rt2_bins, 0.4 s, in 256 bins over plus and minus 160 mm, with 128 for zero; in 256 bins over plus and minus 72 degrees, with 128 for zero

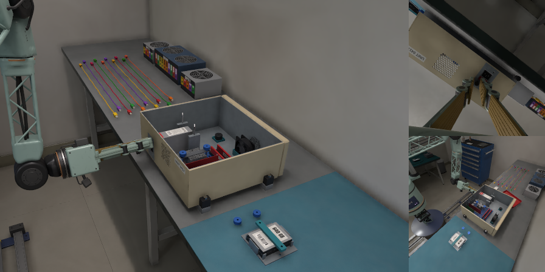R 606 499 892, 100 -1 0, 1 88 -48, 19. Base. Camera 283 -414 1512, 44 73 -52, 87 -49 5

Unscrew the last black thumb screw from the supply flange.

0 128 128 128 78 128 128 245 128 128 128
